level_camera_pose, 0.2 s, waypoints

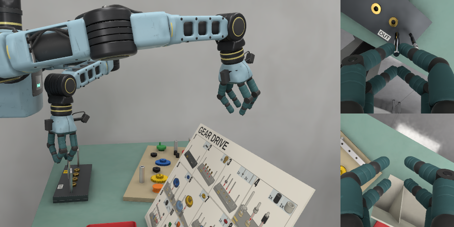R 198 114 791, 27 93 26, 69 0 -72, 19, tips 18 -18 131, 19 17 131, -19 18 131, -19 -17 131. L -317 295 837, 0 100 0, 74 1 -67, 2, tips 19 8 130, 19 -10 130, -19 -5 129, -19 6 129. Base. Camera 424, 1 17 98, 100 -3 0
R550528448527593526569500428019t500500500i500500500m500500500r500500500 L421574459500600500574501433002t500500500i500500500m500500500r500500500 B500500500

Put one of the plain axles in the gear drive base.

R549528448527593526569500428019m500499500 L421574459500600500574500433000t500492497i500516493m500511495r500491495 B502490574
